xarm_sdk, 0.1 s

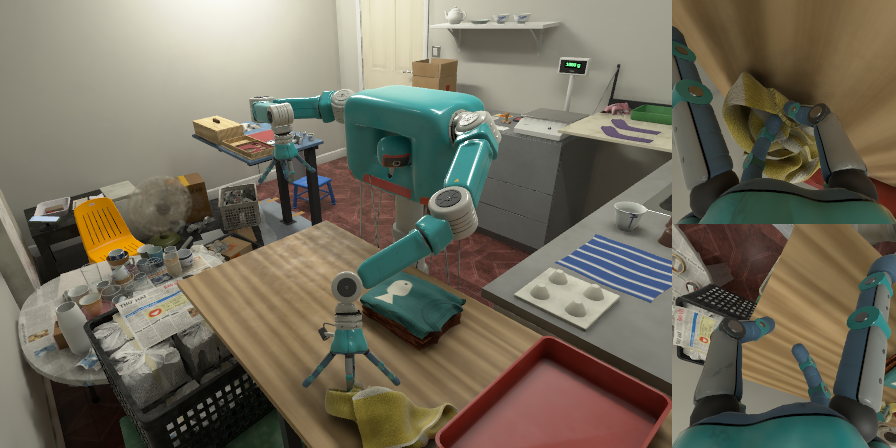R 335 -241 236, -1 -1 -100, 26 97 -1, 30, tips 0 -22 124, 90 0 114, 0 21 123, -96 0 109. L 641 428 29, 36 42 -83, -56 -62 -55, 7, tips 0 9 124, 96 0 109, 0 -12 124, -96 0 108. Base. Camera 1027 943 760, -53 -71 -46, -78 62 -7
right.set_servo_cartesian([334.5, -241.1, 235.6, -179.6, -0.2, 165.1])
right.set_gripper_position(200)
right.move_thumb(0.0, -21.7, 123.5)
right.move_index(90.2, 0.0, 113.7)
right.move_middle(0.0, 21.4, 123.3)
right.move_ring(-96.2, 0.0, 108.7)
left.set_servo_cartesian([640.8, 428.1, 28.7, -146.4, 0.6, -41.5])
left.set_gripper_position(50)
left.move_thumb(0.0, 8.8, 124.1)
left.move_index(95.9, 0.0, 108.9)
left.move_middle(0.0, -12.0, 124.3)
left.move_ring(-96.4, 0.0, 108.3)
base.move(0.0, 0.0, 0.0)

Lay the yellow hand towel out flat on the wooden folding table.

right.set_servo_cartesian([334.3, -241.1, 235.6, -179.6, -0.2, 165.1])
right.move_index(94.5, 0.0, 109.8)
right.move_middle(0.0, 21.7, 124.0)
left.set_servo_cartesian([638.3, 425.7, 31.1, -146.4, 0.6, -41.5])
left.set_gripper_position(0)
left.move_thumb(0.0, 1.8, 123.1)
left.move_index(96.1, 0.0, 108.8)
left.move_middle(0.0, -5.0, 123.3)
left.move_ring(-96.7, 0.0, 108.7)
